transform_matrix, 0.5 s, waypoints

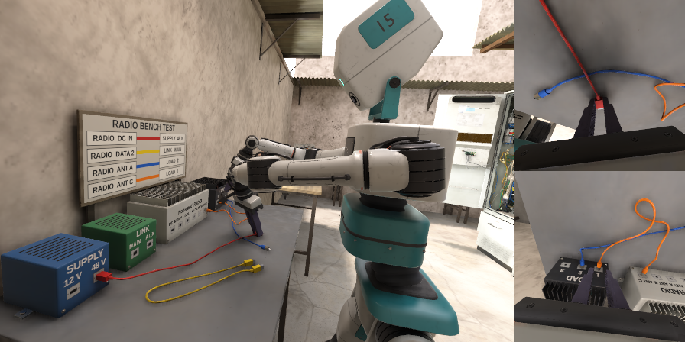R 641 -401 120, 40 0 -92, 1 100 0, 27. L 426 -164 18, -27 -31 -91, 74 -67 1, 18. Base. Camera 230 774 397, 22 -96 -14, -97 -24 8
right matrix: -0.916 0.009 0.401 0.641 0.010 1.000 0.000 -0.401 -0.401 0.004 -0.916 0.120; gripper: 0.027
left matrix: 0.609 0.744 -0.275 0.426 0.674 -0.668 -0.314 -0.164 -0.417 0.006 -0.909 0.018; gripper: 0.018
base: 0.000 0.000 0.000

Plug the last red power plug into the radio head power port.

right matrix: -0.916 0.009 0.401 0.642 0.010 1.000 0.000 -0.401 -0.401 0.004 -0.916 0.120
left matrix: 0.428 0.883 -0.195 0.439 0.835 -0.469 -0.288 -0.147 -0.346 -0.040 -0.937 0.061; gripper: 0.000
